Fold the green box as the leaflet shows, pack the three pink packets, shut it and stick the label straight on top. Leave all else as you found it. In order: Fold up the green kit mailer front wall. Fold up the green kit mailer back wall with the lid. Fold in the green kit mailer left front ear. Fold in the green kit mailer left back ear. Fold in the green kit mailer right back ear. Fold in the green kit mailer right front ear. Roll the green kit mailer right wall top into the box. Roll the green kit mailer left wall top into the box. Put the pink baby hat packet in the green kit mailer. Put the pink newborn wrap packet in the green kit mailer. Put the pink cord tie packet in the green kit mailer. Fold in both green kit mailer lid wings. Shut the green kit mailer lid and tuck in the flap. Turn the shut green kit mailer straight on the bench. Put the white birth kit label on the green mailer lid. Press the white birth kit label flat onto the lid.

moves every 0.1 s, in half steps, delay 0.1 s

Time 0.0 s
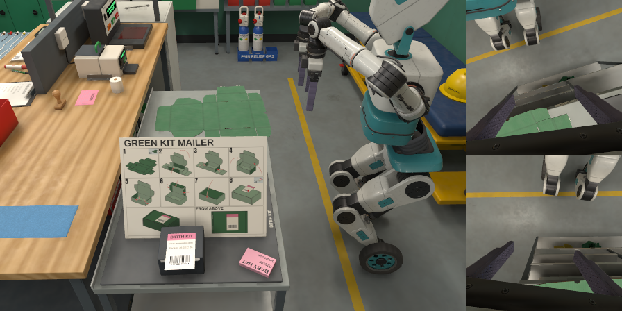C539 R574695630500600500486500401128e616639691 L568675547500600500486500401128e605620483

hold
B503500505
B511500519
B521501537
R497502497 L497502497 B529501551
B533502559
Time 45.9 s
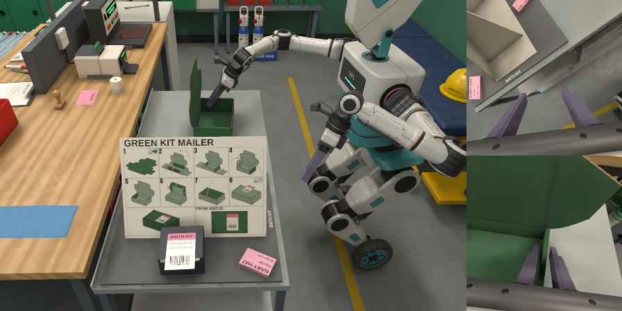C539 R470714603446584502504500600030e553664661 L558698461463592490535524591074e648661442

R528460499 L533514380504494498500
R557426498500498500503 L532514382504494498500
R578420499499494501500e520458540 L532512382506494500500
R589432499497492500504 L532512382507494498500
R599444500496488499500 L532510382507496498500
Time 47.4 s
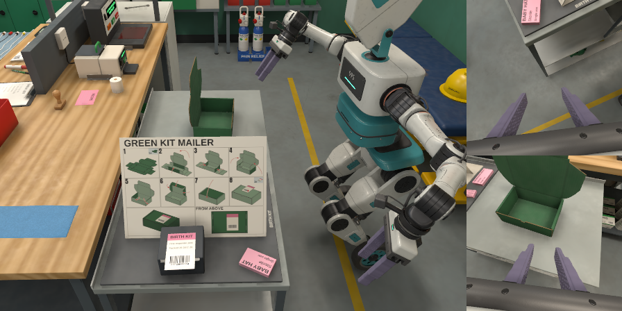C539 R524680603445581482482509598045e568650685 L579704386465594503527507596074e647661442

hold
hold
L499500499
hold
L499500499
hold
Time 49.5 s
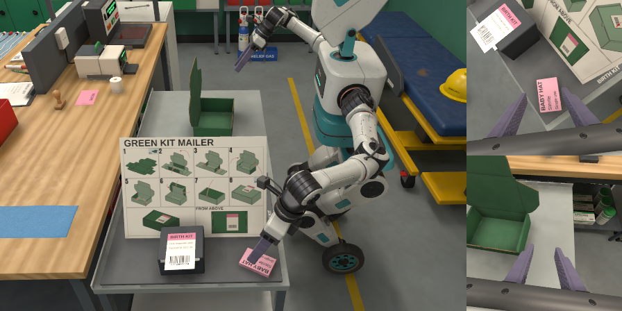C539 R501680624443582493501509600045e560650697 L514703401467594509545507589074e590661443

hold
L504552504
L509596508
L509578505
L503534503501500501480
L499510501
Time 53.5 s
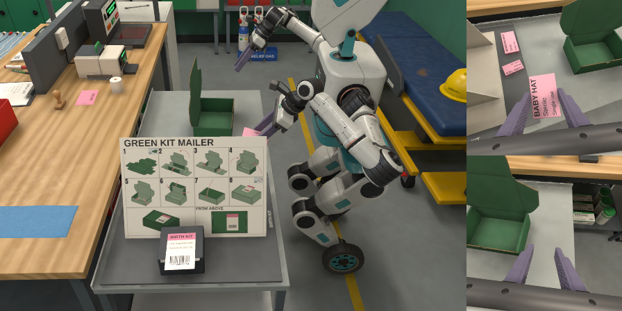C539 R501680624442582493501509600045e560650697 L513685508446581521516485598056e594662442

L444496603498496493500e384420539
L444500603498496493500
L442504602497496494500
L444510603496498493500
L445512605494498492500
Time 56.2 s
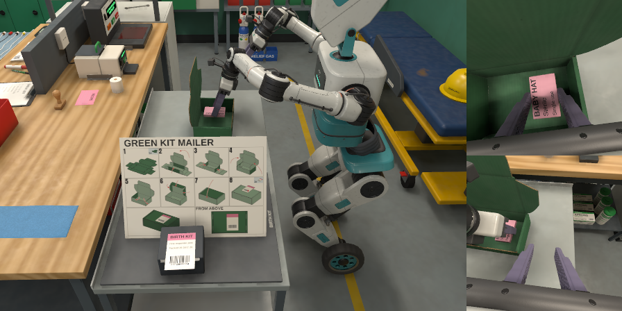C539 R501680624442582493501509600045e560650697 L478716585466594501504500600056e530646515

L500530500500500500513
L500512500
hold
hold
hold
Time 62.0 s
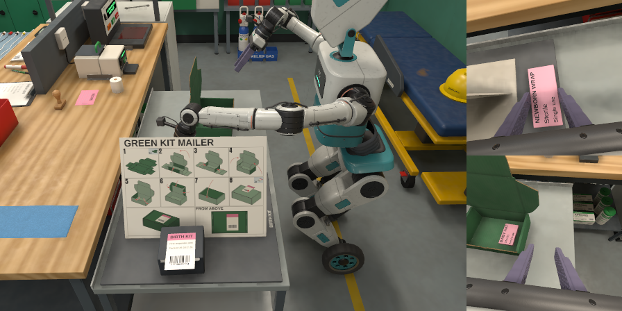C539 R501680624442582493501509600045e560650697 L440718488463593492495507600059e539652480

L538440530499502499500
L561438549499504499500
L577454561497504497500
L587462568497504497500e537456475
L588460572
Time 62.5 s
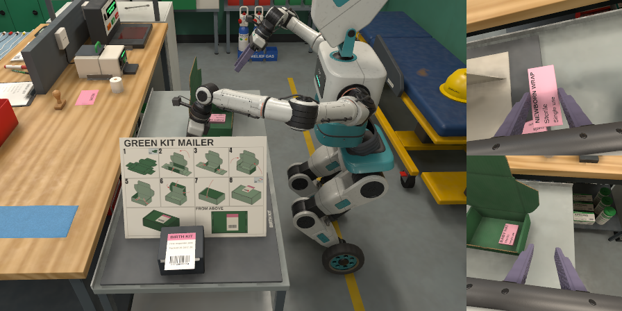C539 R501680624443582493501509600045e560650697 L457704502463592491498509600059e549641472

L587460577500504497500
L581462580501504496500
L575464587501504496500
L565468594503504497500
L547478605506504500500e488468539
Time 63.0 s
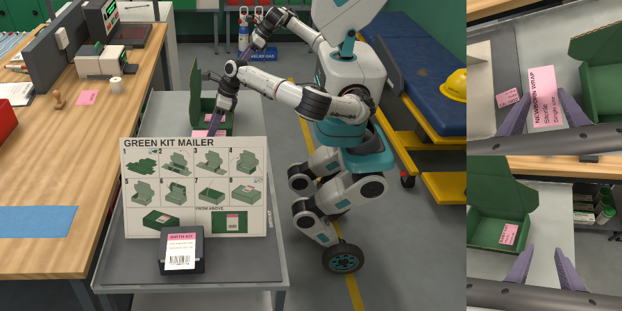C539 R501680624443582493501509600045e560650697 L479693524464593492502509600059e553632473

L529490612507504498500e477472553
L509506616507502498500e465484566
L492518616508502500500e458494573
L482526615509502503500
L476530604509502503500
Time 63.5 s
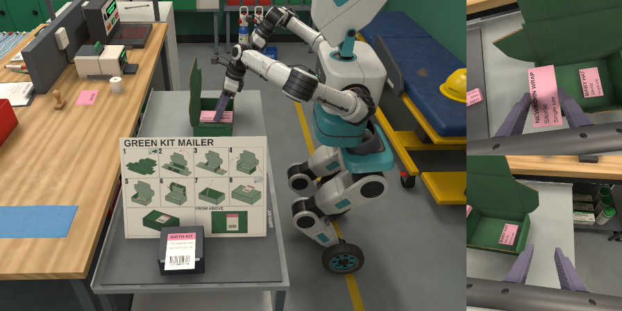C539 R501680624442582493501509600045e560650697 L481696556463593499504502600059e543628492

L483520564
L492506520
hold
hold
L500500500
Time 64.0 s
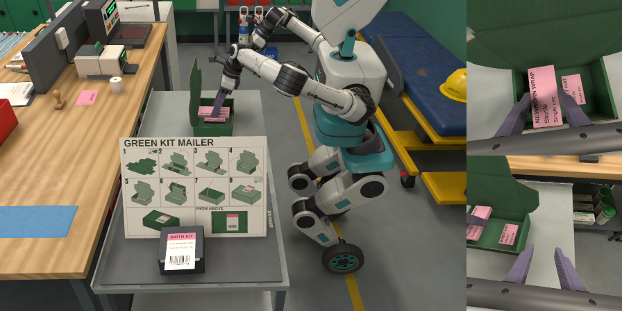C539 R501680624442582493501509600045e560650697 L478698564463593502504500600059e540629498

hold
L499518499
L496554499
L494580500
L496586502
L496570502
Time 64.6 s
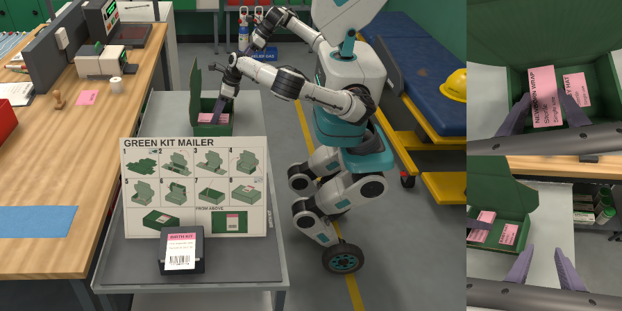C539 R501680624443582493501509600045e560650697 L477711564463593501504500600059e537636498

L494542500
L494518500500500500513
L497506500
hold
hold
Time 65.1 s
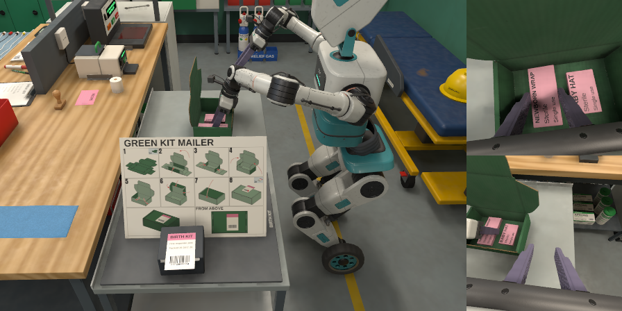C539 R501680624442581493501509600045e560650697 L476719565463593501504500600059e535638499

hold
hold
hold
hold
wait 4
L501452496500496503500e514472497
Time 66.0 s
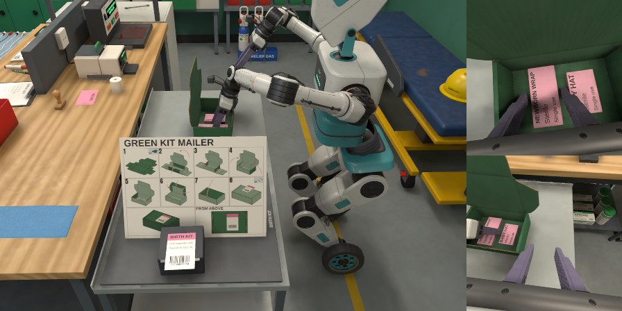C539 R501680624442582493501509600045e560650697 L476720565463593501504500600072e535639499

L502408486500490506489e527452489
L505406460502476510500e533450476
L505430431502458516500
L503454404505440521500
L501474385509426522500
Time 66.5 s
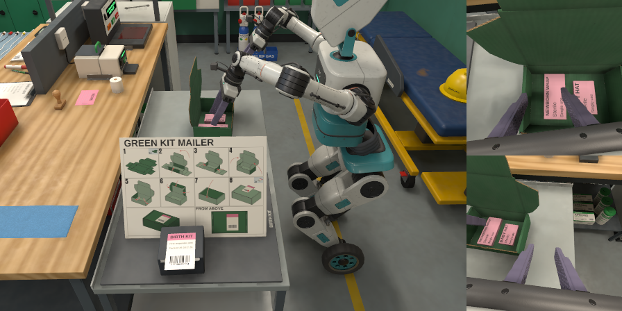C539 R501680624442582493501509600045e560650697 L477700553454588493479497598061e545626492

L494490376512418517500
L489500374514416511500e516500471
L485510376517416502500e508508477
L487518377518416495500e498518482
L489526377517416488500e487526490
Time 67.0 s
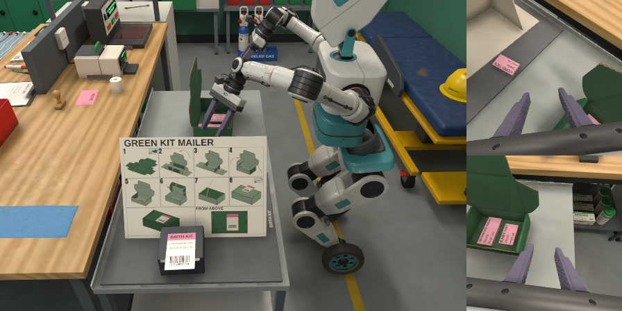C539 R501680624442582493501509600045e560650697 L475698522458586471422482560061e549626484

L491528381515418481500e476542496
L495526391511426477500e466554504
L500526398506432476500
L502518425504450482500
L500508467501478493500
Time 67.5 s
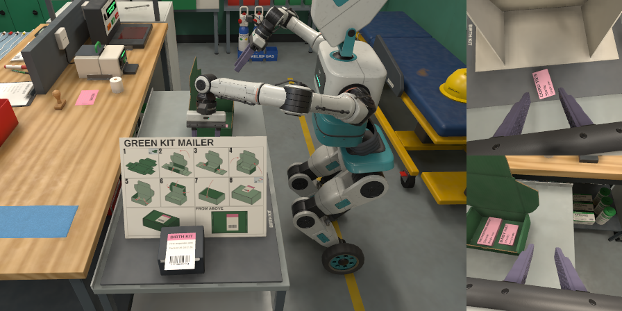C539 R501680624442581493501509600045e560650697 L474706488504594466402498483061e540640485

hold
hold
hold
hold
L499540499500500500500
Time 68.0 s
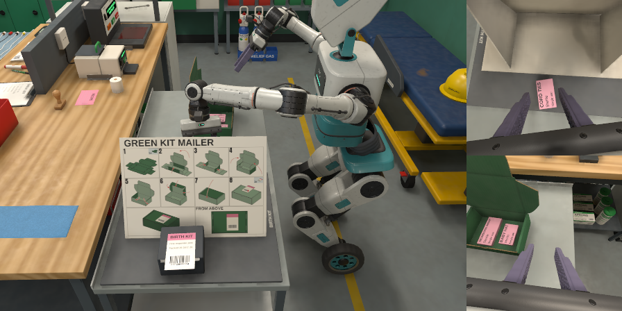C539 R501680624442582493501509600045e560650697 L474707486507594467402500478061e540640485

L497576494
L497564494
L499530499
hold
L500502500
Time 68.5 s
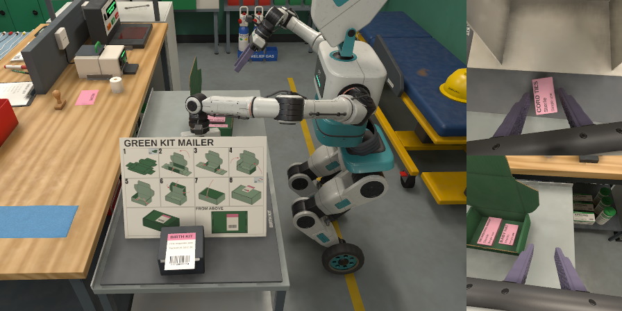C539 R501680624442582493501509600045e560650697 L473719486507594466402500478061e539646484

hold
L500500500500500500480
hold
hold
hold
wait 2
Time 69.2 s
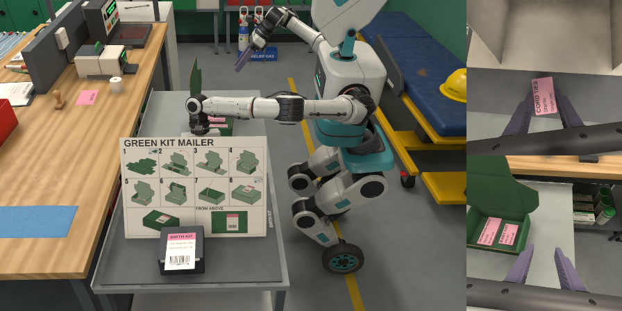C539 R501680624442582493501509600045e560650697 L473719485507594467402500478044e539646484

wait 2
L505468521503514500500
L513438545504532501500
L516436570503550503500
L517452590504566501500
L516462600504574501500
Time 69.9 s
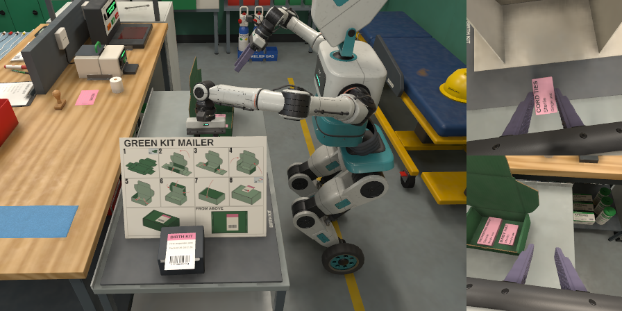C539 R501680624442582493501509600045e560650697 L476708498496595468400499508043e544637481

L513464606503576503500e516472501
L509468610503576503500e509474511
L505472612503574503500
L502476612501572501500
L499478612499572501500
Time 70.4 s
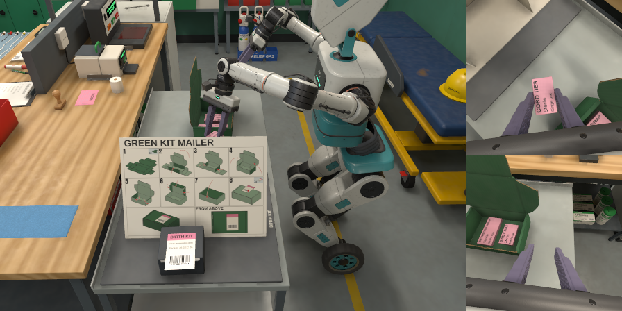C539 R501680624443582493501509600045e560650697 L479699528474595481431496572043e545632485

L498484613497572503500
L495488613496572502500
L492494613494570500500
L492500605494564500500e477504553
L496502565497540500500
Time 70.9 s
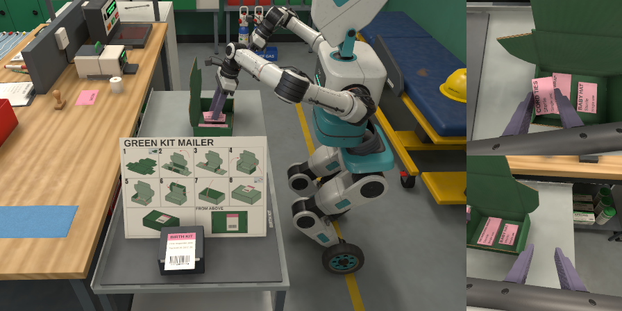C539 R501680624442582493501509600045e560650697 L477696559466594498493500600043e539632498

hold
hold
hold
hold
hold
L500538500
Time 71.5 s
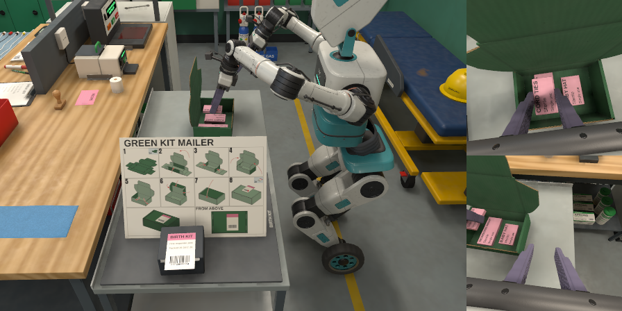C539 R501680624442582493501509600045e560650697 L477696565466594501504500600043e538632499

L500574500
L499586499
L500580500
L500556500
L500530500500500500513
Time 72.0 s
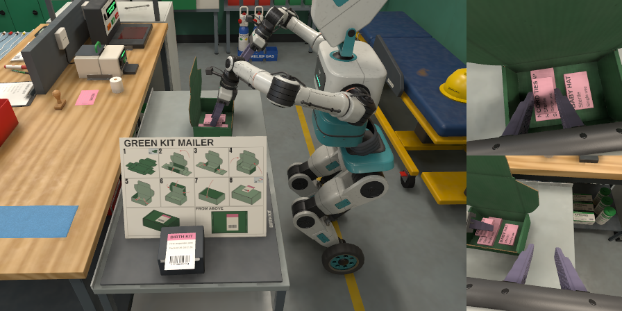C539 R501680624442582493501509600045e560650697 L477713564466594501504500600043e535639498

L500512500
hold
hold
hold
hold
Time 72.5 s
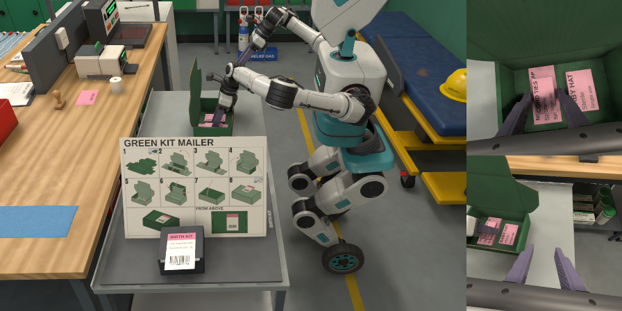C539 R501680624442582493501509600045e560650697 L477717565466594501504500600056e535641498

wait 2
R471496487511472500500 L500450497500506500500
R443490473523446497500 L498402493497516500488
R435480469527440495500 L497388483492534500500
R437472473527442495500 L496396475486550498500e522466485
R438464475528444494500 L495400462483564495500e521472484
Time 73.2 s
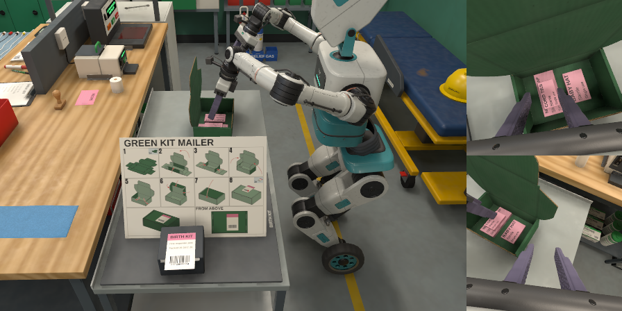C539 R487676618451586486459492591045e552648689 L476694561467594504528506596044e539634495

R440460476531446493500 L494404451480572495500
R443462479529448492500 L490412444479574496500
R444470483528452491500 L483420442479574496500
R447480486527452489500 L472438446479572496500
R450492486527454489500 L459458453480570498500
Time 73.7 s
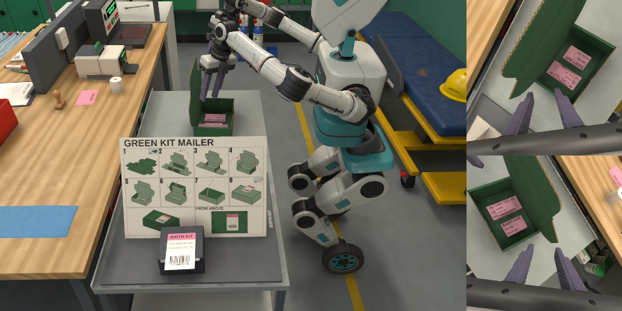C539 R472668612467594489420478556045e542639666 L472671546475597506583519553044e542630494

R454504487525454488500 L442482462482568499500
R459514488522458488500 L434500474486564500500
R474512495513474493500 L457506484492538500500
L486502495496512502500
hold
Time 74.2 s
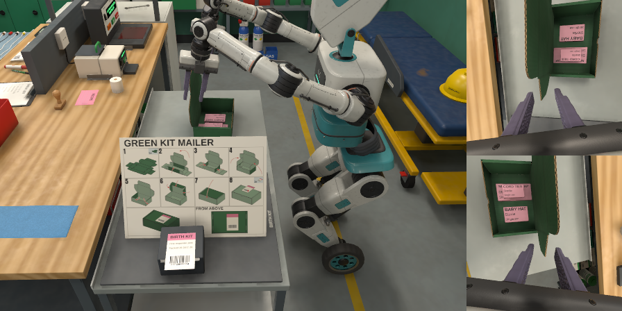C539 R464669610478597495406480526045e538636646 L461669540479597507597521511044e537632504

hold
R500526497501502501495 L501526501499500501495
R503552494500502500489 L504552504500502500489
R504562496 L503562506499504499500
R507556496499500499460 L503556506499504499460
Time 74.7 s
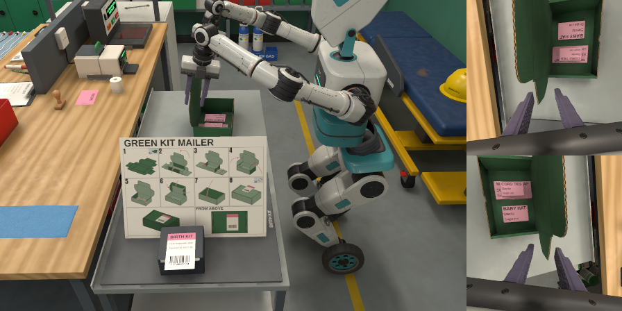C539 R464678609477597496406479527034e537641652 L461678541478597506597521509033e537636499

R506534497500500500466 L504534504500502500466
R501512499500500500500
hold
R501502499499504499500 L501502501501494499500
R513506495493530499500 L513506504508468500500
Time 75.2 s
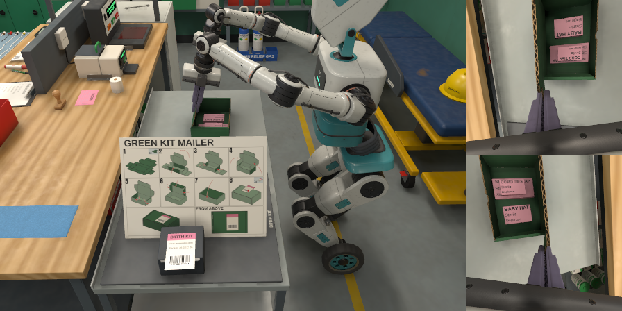C539 R465683609477597496406479529002e536644654 L462682541478597505597521510001e537637497

R525510491487558499500 L527510506514438500500e513492471
R529512486484568499500 L531512510518426498500e515490473
R525512485484570496500 L530512512518424495500e512490484
R521512484484572496500 L526512516518422495500
R516512483484572496500 L522512518518422495500
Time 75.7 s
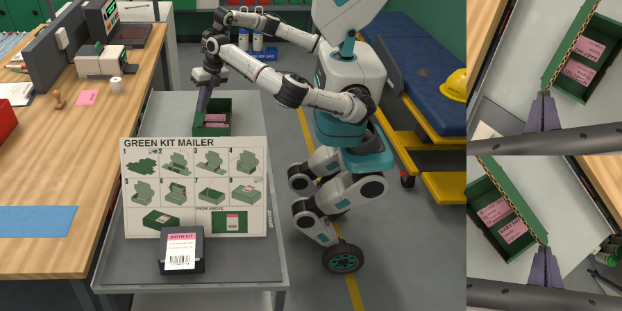C539 R471684606473596497442486580002e537645659 L469684543473596504568516571001e541634491

R512510481484570496500 L518512519517424494500
R509510481484572493500 L513510521517424494500
R508510480483572495500 L510510521517422494500
R507510481486566498500 L509512520517428497500
R515518490490542513500 L516518512513454512500
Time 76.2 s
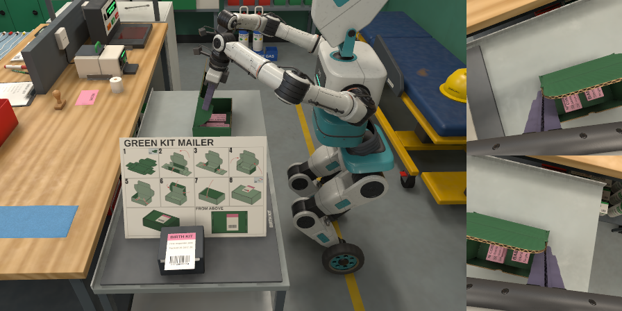C539 R473684601471596501504501600002e537644656 L471684549471596501504500600001e541632493

R525526496497516530500 L527528503506482528500
R528532499501504537500 L528532499502496535500
R527532501502502535500 L527534498501500537500e531496452
R524534501505500535500 L525536496500502535500
R521534501505498535500 L524536495500502535500
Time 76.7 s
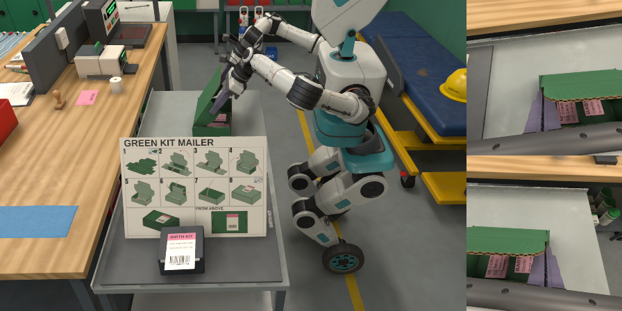C539 R479690600440580502510505599002e540647669 L478690549440580501498497600001e548630481

R520536502507498537500 L521536495500504535500
R517534502507498534500 L517534497498504534500
R510520501503498520500 L511522500499502518500
hold
R499502501 L501504501
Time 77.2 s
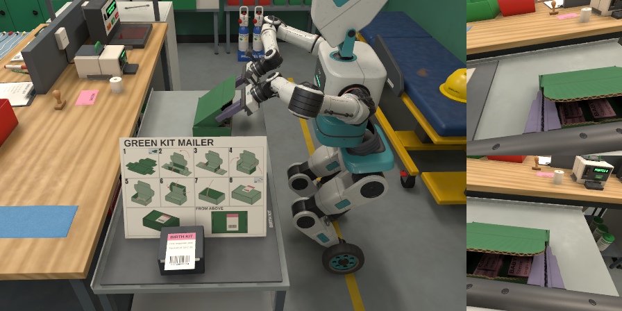C539 R484697600419559503506503600002e541652673 L482697548419559503502498600001e549634476

Re501492499
hold
hold
R499502501501502499514
hold
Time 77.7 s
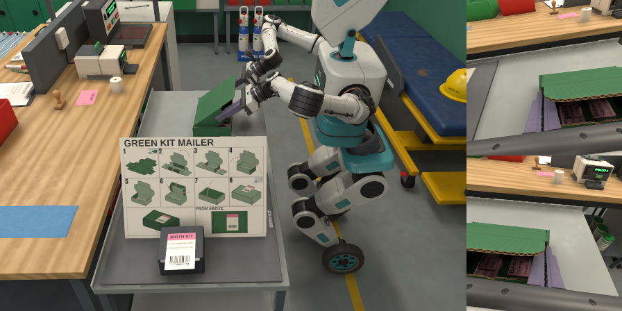C539 R484697600420559503506503600002e541651673 L482697548419559502501498600001e549634476

hold
hold
R499502499
hold
R506496500499500499500
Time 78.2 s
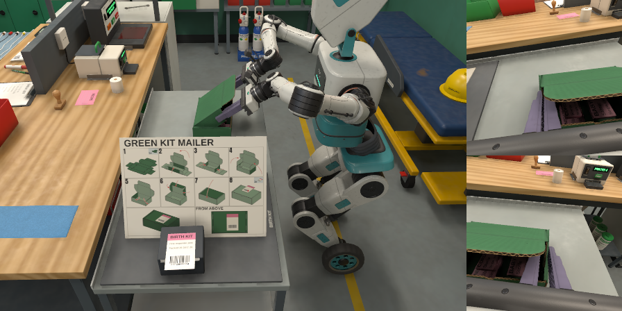C539 R484697600420560504506502600016e541651673 L482697548419559502501498600001e549634476

R533476500494498497500
R557460501491498495500
R551470507478496485500
R533488512464492477500
R520498516454492473500
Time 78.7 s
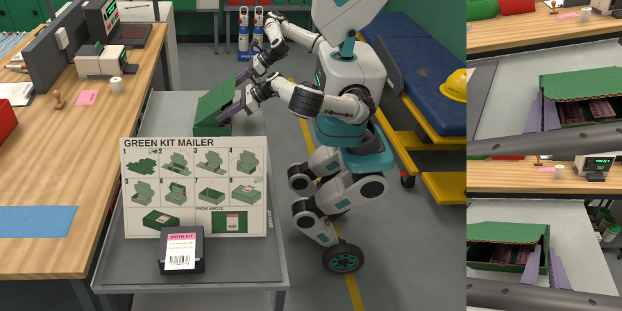C539 R494691602427567490504519598016e547651684 L482697548419559502501498600001e549634476

R513502515451492470500
R510500512454492470500
R507498510455492472523e558532558
R505496510457494473500
R503494508458494471524
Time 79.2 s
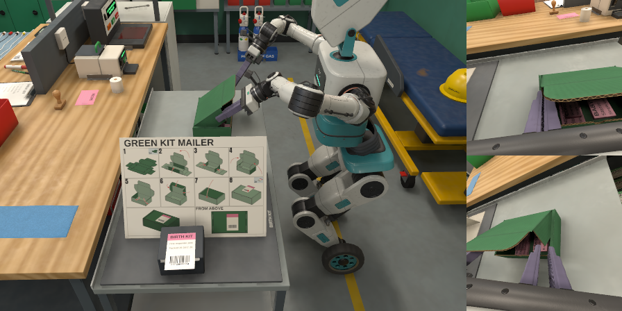C539 R497691605447572457507555583016e561660700 L482697549419559502501498600001e549634476

R503492506454492467500
R502488504448492465500
R500482500442492462500
R499478499438492458500
R496474496434490454500
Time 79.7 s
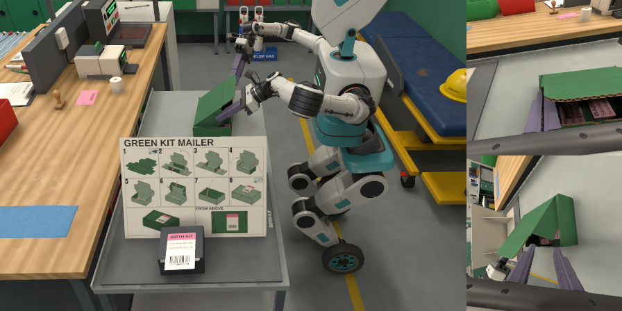C539 R497686606476551418530585544040e570672707 L482697549420559503501498600001e549634476

R494468492432490455500
R494466483434488457500
R495468476441488461490
R494476451460492473500
R497486431478494485460
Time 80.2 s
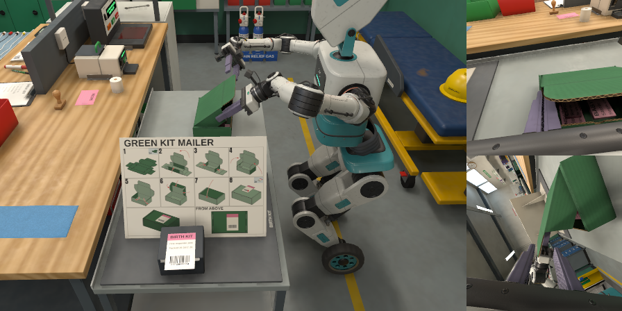C539 R495678600496504400560580501040e565687700 L482697549420559502501498600001e549634476

R500494450490496493500
R500500486497500497500
R500500500
hold
hold
L500500500500500500500
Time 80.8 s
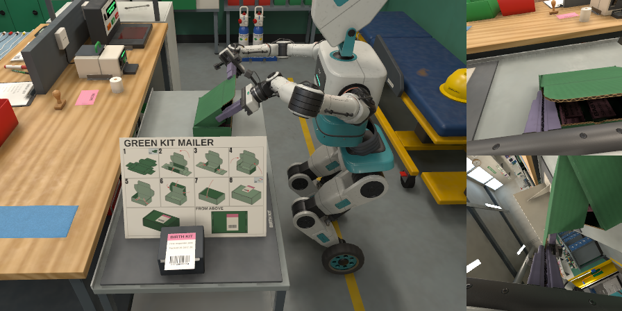C539 R495677594497499400562578498002e562689697 L482697549419559503502498600001e549634476

hold
hold
hold
L500500500500500500514
hold
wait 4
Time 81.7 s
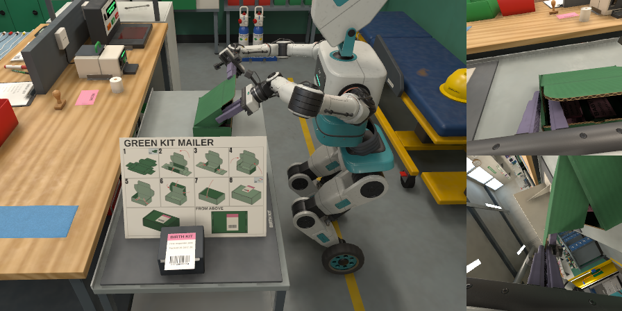C539 R495677594497499400562578498002e562689697 L482697549419559503502498600015e549634476

L513492498501500499500
L545470490503500494500
L567454473504500490484
L565454446504500482500
L543458434508502471500e583506427
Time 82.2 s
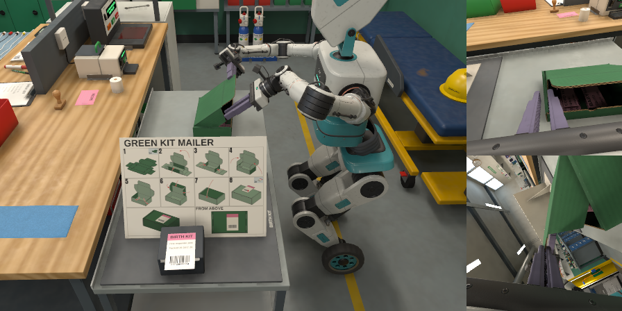C539 R495677594497499400562578498002e562689697 L494688542424565504501495600015e559632466

L511452445512502464500
L478446474513502463500
L445452517513504466500
L425464550513504471500
L420480570512502478500
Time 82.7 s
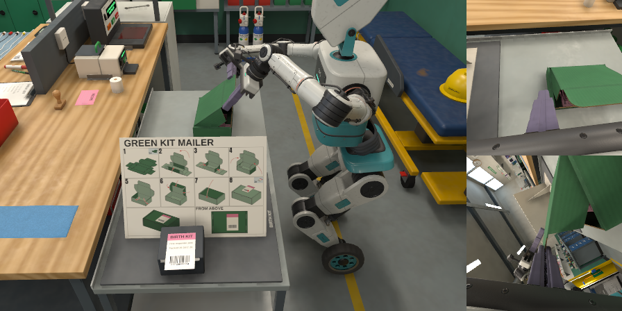C539 R495677594497499400562578498002e562689697 L486676540449585516501482598000e560630467

L422496577509502484500
L426512584510504487500
L432528587512504490500
L442542588513504493500
L452556586511506494500e452528571
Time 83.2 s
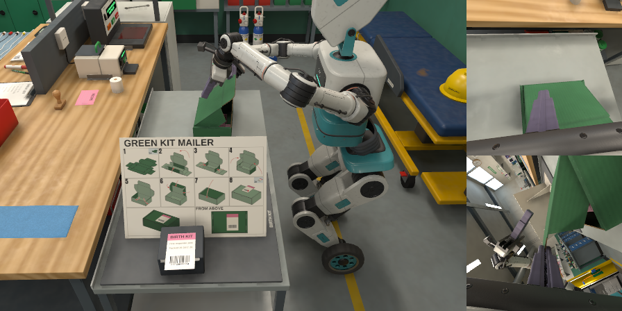C539 R495677594497499400562578498002e562689697 L467680564463589527502472596000e541632490

L463570583511506494500
L476570566508504494500
L500552533
R501504501502500513500 L516532507501500501500
R507514498503502547500 L520524497
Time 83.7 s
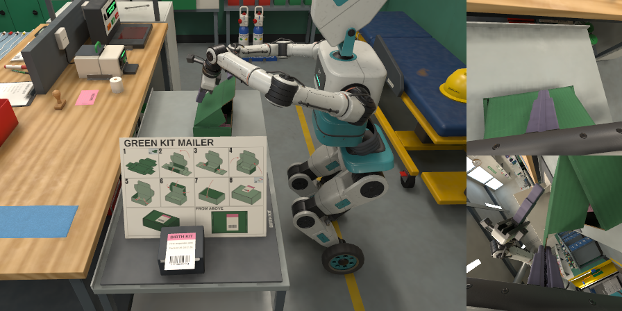C539 R496677594497499400559581498002e562690697 L463695577468589533504466594000e535639499

R510522498504504575500 L516522498
R508526500504502586500 L508512500
R503524500504502589500
R497524500504502592500
R492524500504502592500
